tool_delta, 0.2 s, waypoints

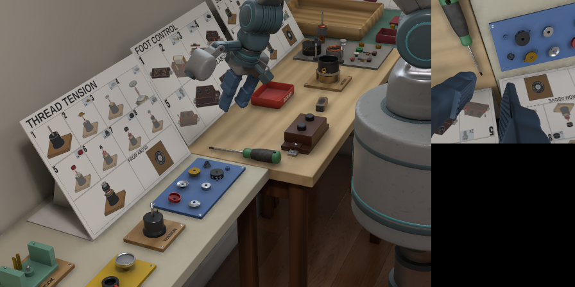R -15 737 1571, -35 92 17, -79 -20 -58, 35. Camera 915, -3 47 88, 100 5 0

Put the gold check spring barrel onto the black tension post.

R517522511502497503500
